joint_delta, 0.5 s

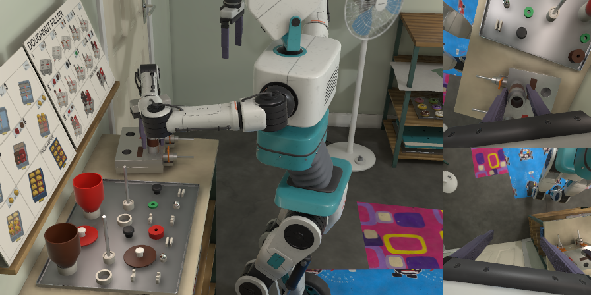R joints -13 130 25 108 -51 84 -150, 382 -336 297, 0 0 -100, 0 100 0, 128. L joints 83 25 -85 86 84 -92 15, 503 99 96, 1 0 -100, 72 69 0, 50. Torso joints 351. Base. Camera -351 1618 1128, 31 -79 -52, -93 -37 1

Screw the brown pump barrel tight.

R500500500501500500500500 L491501512500494495867500 B500500500
